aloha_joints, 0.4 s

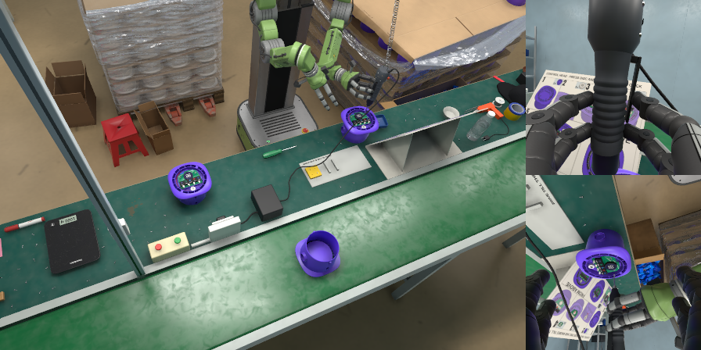R joints 4 -6 52 87 147 165 -39, 493 -79 255, 15 58 -80, -97 24 0, 126, tips 18 -74 147, 18 74 147, -18 74 147, -18 -74 147. L joints -37 -48 78 50 53 74 1, 537 118 241, 91 37 17, 36 -93 8, 36, tips 19 25 151, 18 -27 149, -18 -28 146, -18 16 146. Torso joints 685. Base. Camera 1423 -847 1400, -47 27 -84, 38 92 8
[-0.650, -0.835, 1.357, 0.867, 0.922, 1.284, 0.021, 0.29, 0.019, 0.025, 0.151, 0.018, -0.027, 0.149, -0.018, -0.028, 0.146, -0.018, 0.016, 0.146, 0.070, -0.106, 0.911, 1.524, 2.565, 2.874, -0.688, 1.00, 0.018, -0.074, 0.147, 0.018, 0.074, 0.147, -0.018, 0.074, 0.147, -0.018, -0.074, 0.147, 0.685, 0.000, 0.000, 0.000]

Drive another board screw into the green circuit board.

[-0.650, -0.835, 1.356, 0.869, 0.925, 1.287, 0.032, 0.17, 0.018, 0.003, 0.144, 0.018, -0.010, 0.146, -0.018, 0.022, 0.118, -0.018, -0.030, 0.112, 0.069, -0.106, 0.912, 1.524, 2.564, 2.874, -0.688, 1.00, 0.018, -0.074, 0.147, 0.018, 0.074, 0.147, -0.018, 0.074, 0.147, -0.018, -0.074, 0.147, 0.685, 0.000, 0.000, 0.000]
